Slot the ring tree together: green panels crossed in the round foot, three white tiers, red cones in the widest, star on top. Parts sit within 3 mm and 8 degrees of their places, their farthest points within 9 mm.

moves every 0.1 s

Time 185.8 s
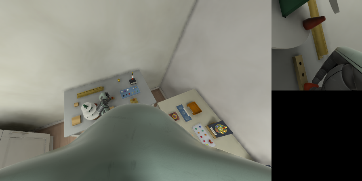C561 R432719346534584543427494569000t519542648i522568650m508552586r487548576e499664244

R500495500t501509498i501492498m500500496r500500497
R500492500m500500496r500501497
R500491500i501491497m500500496r500501497
R500491500t502510497m500500496r500501497
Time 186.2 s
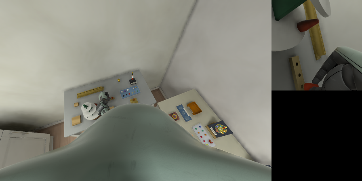C561 R431716346534584543427494569000t519542649i522568650m508552581r487549571e499664244

R500493500m500500496r500501497
hold
Rm500501498r500501498
hold
Rt502509497m500502499r500502499
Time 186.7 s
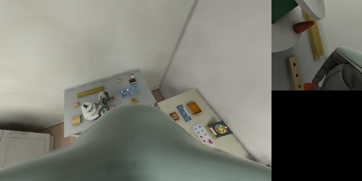C561 R431714346534584543427494569000t519543648i522568650m508553576r487550568e499664244

R500497497
R500491493
R499484486501499499500
R499477479501498499500
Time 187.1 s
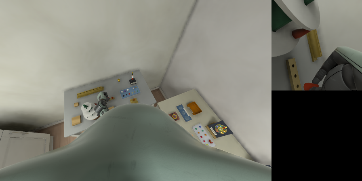C561 R431709342534583544427494568000t519542648i522568650m508554576r487552567e501664242

R499470473501498499500
R498465469501498499500
R498463466501498499500
R498462466501498499500
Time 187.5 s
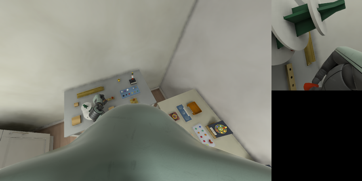C561 R431696330533582547425493565000t519542648i522568650m508554576r487552567e507664238

R497464465502497499500
R495466463503496498500
R491471460503495497500
R485479457504493497500
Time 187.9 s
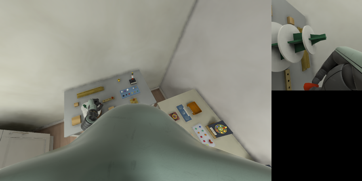C561 R427679311531578554420492559000t519542648i522568650m508554576r487552567e511664237

R480490456506491496500
R476500457508489496500
R473508459508487496500
R471514460508487495500
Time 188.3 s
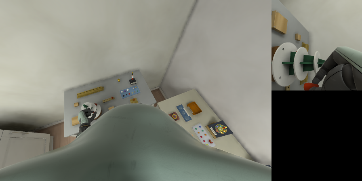C561 R416679293525569568410491543000t519542648i522568650m508554576r487552567e513663240

R469518464508487495500
R466522471507488496500
R464525482505491497500
R462527497503494499500
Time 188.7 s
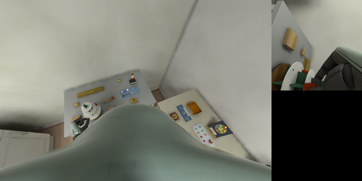C561 R401689283518560578404493528000t519542648i522568650m508554576r487552567e507664242

R465528508
R473526514
R483522515
R494517513
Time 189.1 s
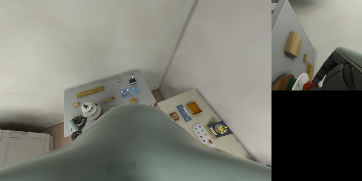C561 R391699289518560578404493527000t519542648i522568650m508554576r487552567e498664241

R500510509
R501504504
hold
hold
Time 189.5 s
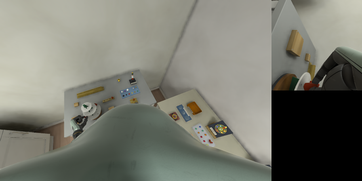C561 R391701291517560578404492527000t519542648i522568650m508554576r487552567e498664241

hold
R500502499501499500500
R500503499502499501500
R500504499
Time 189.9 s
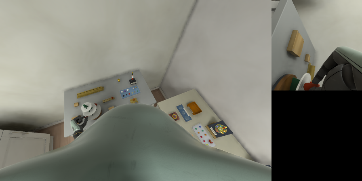C561 R391702290516559579404491526000t519542648i522568650m508554576r487552567e498664241

R500505500
R500503499
R499501498t503510497
R499500498
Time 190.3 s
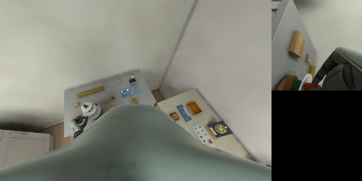C561 R391703290515559579404491526000t520542648i522568650m508554576r487552567e498664241

R500500499499500500500
R501499501494500502500
R502498504488500504500
R502497506485500504500
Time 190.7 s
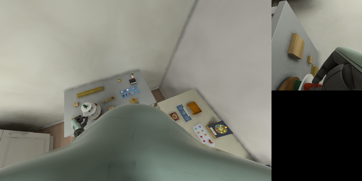C561 R391703290514566574404490526000t520542648i522568650m508554576r487552567e500664241

R502497507484500504500
R502498507485500505500
R502499507486500505500
R501499504491500503500
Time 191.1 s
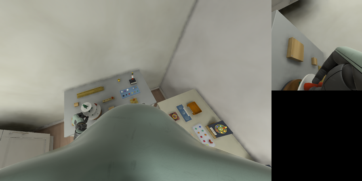C561 R392703292509582556405490529000t520542648i522568650m508554576r487552567e502664241

hold
hold
R500501501499500500500
R500502501497500500500
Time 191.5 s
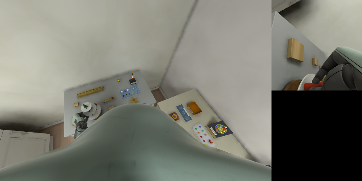C561 R392703293508584553405491529000t520542648i522568650m508554576r487552567e502664241

R500503502496500501500
R500504502497500501500
R500504500501500499500
R499503497505500498500
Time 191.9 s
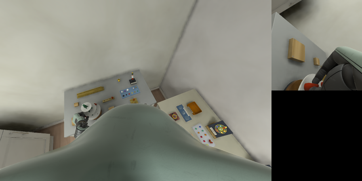C561 R392704293508586551405491529000t520543648i522568650m508554576r487552567e501664241

R500500499503500499500
R500497501499500501500
R500497501498500501500
hold
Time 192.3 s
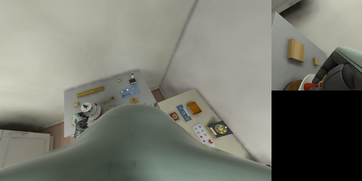C561 R392703293508585552405491529000t520543648i522568650m508554576r487552567e501664241

R500499500
hold
Rt502507498i501494498
Rt501502499i500498499
Rt500499500i500501500
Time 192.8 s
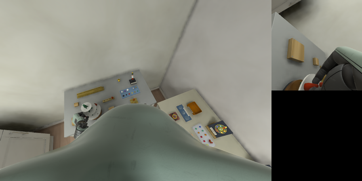C561 R392703293508585552405491529000t520542648i522569650m508554576r487552567e501664241

hold
Rt500499500i500501500
Ri500501500
Rt500497500i499503500
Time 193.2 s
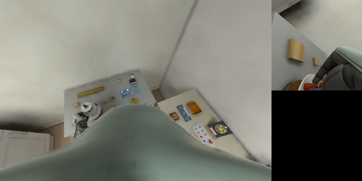C561 R392703293508585552405491529003t520540648i522570650m508554576r487552567e501664241

Rt500495500i499506500m500498503r500498503
Ri499506500m500499504r500497507
Rm500499509r500497508
R500499499m499500506r500499507
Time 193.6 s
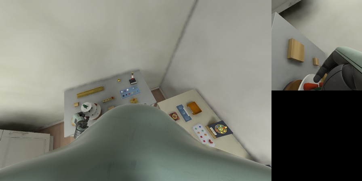C561 R392703293508585552405491529010t519536648i521577650m509553583r487549575e501664241

R500494497r500500505
R499488493m500500503r500500504
R498480490
R498476488m500500503
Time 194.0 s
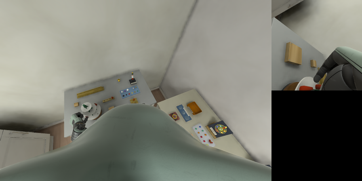C561 R391698290508585552405491529010t519535648i521577650m508552586r487548579e501664241

R499479491m500500503
R499485494
R500492497m500500502
hold
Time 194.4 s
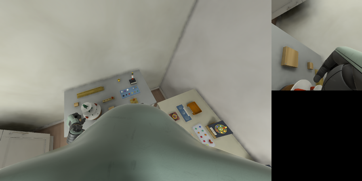C561 R391691287508585552405491529010t519535648i521577650m508552589r487548580e499664241

hold
R506496500t500498500i500502500
R514491499
R524484497
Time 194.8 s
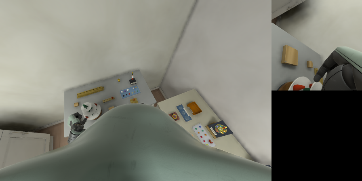C561 R395688286508585552405491529013t519534648i521579650m508552590r487549580e502664241

R531478496
R538476500499499498500
R541477506498498495500
R537484516497495492500
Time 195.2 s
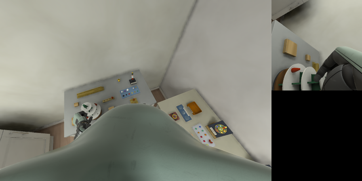C561 R412678288510586550404495526013t519533648i521579650m508552590r487549580e512664239

R531491525495493490500
R525495528495492490500
R520497527496490492500
R518497526496489495500
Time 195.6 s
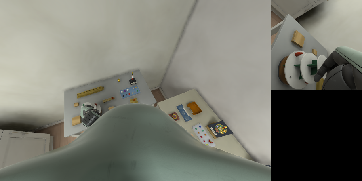C561 R423676299513588546401509511013t519533648i521579650m508553590r487549580e511664237

R518497526496489496500
R516499527496489498500
R515501527497488500500
R515502527497488501500
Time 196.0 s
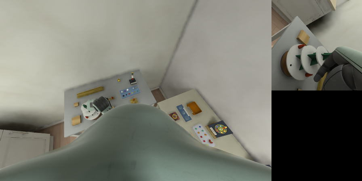C561 R430676311506590543401510492013t519533648i521579650m508553590r487549580e505664238

R514509530499489502500
R514521536501490503500
R513530539502493505500
R511534538504495506500
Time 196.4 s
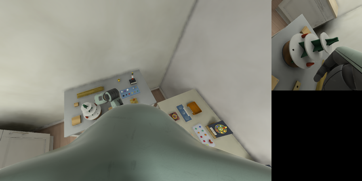C561 R434684324496590543402505480013t519533648i521579650m508553590r487549580e502664242

R509536536505496506500
R509537535505497506500
R509534533505497506500
R508530529505497505500
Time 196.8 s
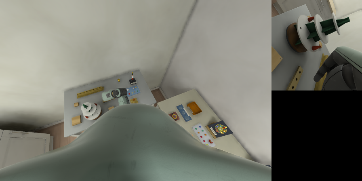C561 R438701342483586549404496473013t519533648i521579650m508553590r487549580e501664245

R505524522504498503500
R503516515502499502500
R502509507501499501500
R501503502
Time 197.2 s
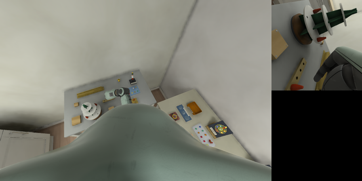C561 R440708348480584550404494471013t519533648i521579650m508552590r487549580e500664249

R500500500501500500500
hold
hold
R499504500
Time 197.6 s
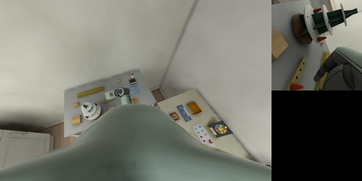C561 R440708348480584551404494471013t519533648i521579650m508552590r487549580e501664249

R499510501
R500516502
R500522502
R500522502
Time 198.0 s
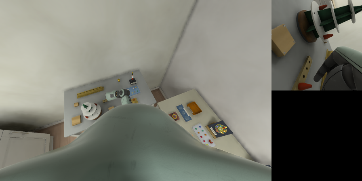C561 R439716349480584551404494471013t519533648i521579650m508553590r487549580e500664249

R500516501
R500509500
hold
hold
hold
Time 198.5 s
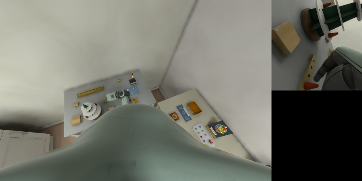C561 R439719349480584551404494471013t519533648i521579650m508552590r487549580e500664250

Rt500503500i500497500
Rt500504500i500496500
Rt500504500i500495500
Rt500503500i500495500
